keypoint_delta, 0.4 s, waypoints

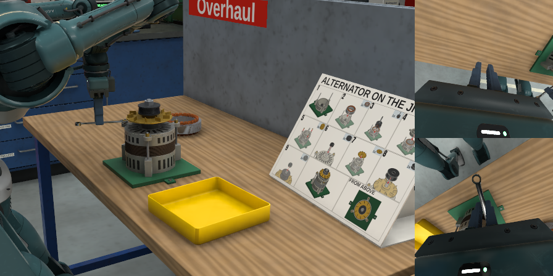R -287 412 1411, 0 100 0, -28 0 96, 9. L -368 349 1694, 0 100 0, 52 0 -86, 14. Base. Camera 547, 0 31 95, 100 -1 0

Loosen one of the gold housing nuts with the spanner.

R506500487500500511499500491 L500500500 B500500500
